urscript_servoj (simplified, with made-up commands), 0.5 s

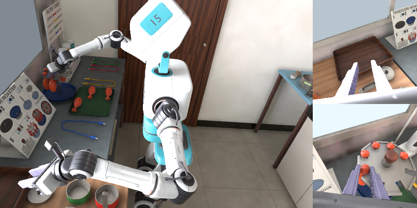R joints 110 24 -123 67 -109 67 -93, 721 -311 1024, 55 -42 -72, -61 -80 0, 25. L joints 115 100 -94 98 -74 62 -21, 494 517 1127, 76 -24 -60, -30 -95 0, 35. Torso joints 362. Base. Camera 161 998 1793, -7 -81 -58, -100 1 10
right: servoj([1.9180, 0.4218, -2.1462, 1.1750, -1.9009, 1.1750, -1.6249])
right: rq_move(206)
left: servoj([2.0156, 1.7437, -1.6321, 1.7133, -1.2896, 1.0777, -0.3600])
left: rq_move(185)
set_torso([0.362])
set_base([0.000, 0.000, 0.0000])

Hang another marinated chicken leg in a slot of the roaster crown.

right: servoj([1.9148, 0.4335, -2.1501, 1.1827, -1.9084, 1.1667, -1.6230])
right: rq_move(184)
set_base([0.000, 0.000, 0.0006])
